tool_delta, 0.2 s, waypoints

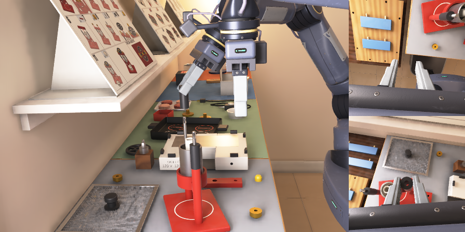R 10 196 897, -61 79 -8, -13 0 99, 21. L 106 184 661, 0 100 0, 12 0 99, 32. Base. Camera 500, -2 28 96, 100 7 0

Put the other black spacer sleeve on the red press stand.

R497492510501500500492 L500500500500500500500 B500500500
